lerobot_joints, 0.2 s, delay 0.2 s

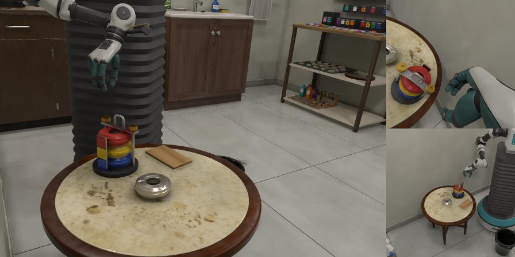R joints -43 28 123 -12 -96 122, 123 -426 742, 0 0 -100, -25 -97 0, 32, tips 15 23 124, 24 70 125, 7 70 125, -10 40 66, -22 39 59. Torso joints 346. Base. Camera 582 -1371 1030, -17 91 -38, 98 21 6
{"j1.pos": -42.7, "j2.pos": 27.8, "j3.pos": 123.3, "j4.pos": -11.9, "j5.pos": -95.6, "j6.pos": 122.3, "grip.pos": 33, "thumb_x.pos": 14.5, "thumb_y.pos": 23.3, "thumb_z.pos": 124.0, "index_x.pos": 23.8, "index_y.pos": 70.2, "index_z.pos": 125.4, "middle_x.pos": 6.7, "middle_y.pos": 70.0, "middle_z.pos": 125.0, "ring_x.pos": -10.3, "ring_y.pos": 40.1, "ring_z.pos": 65.6, "little_x.pos": -21.5, "little_y.pos": 39.3, "little_z.pos": 59.4, "t1.pos": 345.8, "forward.pos": 0.0, "left.pos": 0.0, "turn_left.pos": 0.0}

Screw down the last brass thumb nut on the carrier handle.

{"done": true}
